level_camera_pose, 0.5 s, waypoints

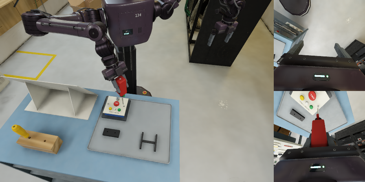R -77 589 503, 33 87 -36, 73 0 68, 42. L 483 529 809, 0 100 0, 95 0 30, 110. Base. Camera 822, 0 78 63, 100 1 0
R481647376533587464573500568042 L621632452500600500595500530110 B500500500

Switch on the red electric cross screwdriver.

R460647380533588464573500568032 L620632453500600500595500530110
